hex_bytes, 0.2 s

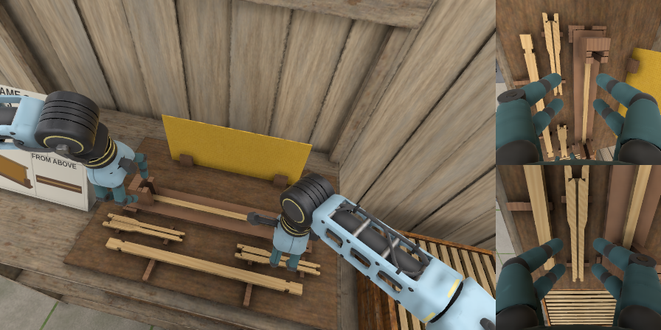R 122 575 219, 0 100 0, 21 0 98, 35, tips 19 -25 131, 19 25 131, -19 25 131, -19 -25 131. L -218 478 315, 4 98 22, 20 -22 95, 40, tips 19 28 131, 19 -28 131, -19 -28 131, -19 28 131. Base. Camera 679, 6 78 62, 100 -7 0

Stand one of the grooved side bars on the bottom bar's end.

7957C0801801805850AFC80080080080080080080080080080080080078F8168037FE7E883EA3A800800800800800800800800800800800800800801841
